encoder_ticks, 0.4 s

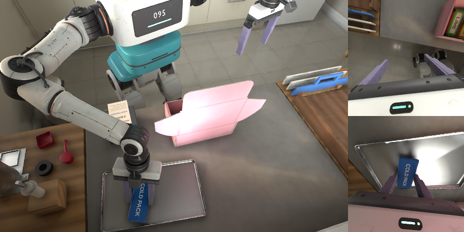R joints 105 45 -122 88 -99 67 -95, 580 -348 781, 26 -22 -94, 63 77 0, 58. L joints -17 123 33 119 123 -85 42, 354 308 966, 0 0 -100, 0 -100 0, 128. Torso joints 248. Base. Camera 752 -346 1473, -46 32 -83, 55 83 2
3247,2561,662,3049,922,2809,965,58,1853,3448,2426,3396,3453,1076,2523,128,248,0,0,2048

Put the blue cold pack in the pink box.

3288,2570,683,3054,950,2856,939,55,1853,3449,2426,3396,3453,1076,2523,128,248,0,0,2048
